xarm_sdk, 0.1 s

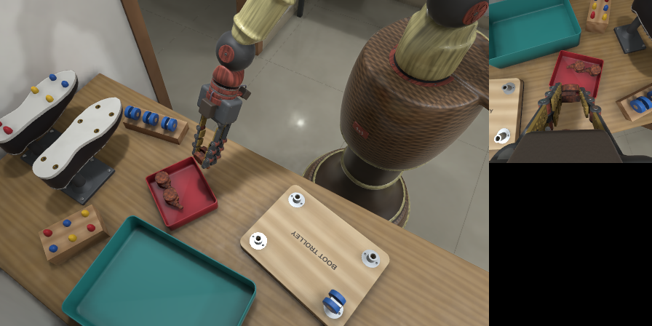R 672 -121 151, 47 11 -88, 22 -98 -1, 37. Base. Camera 824 333 881, -26 -44 -86, -83 55 -3
arm.set_servo_cartesian([671.8, -121.3, 151.3, -179.6, -28.8, 12.3])
arm.set_gripper_position(236)
base.move(0.0, 0.0, 0.0)

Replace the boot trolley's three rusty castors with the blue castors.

arm.set_servo_cartesian([671.8, -120.5, 151.8, -179.8, -28.8, 12.4])
arm.set_gripper_position(176)
base.move(14.6, -15.9, 0.0)
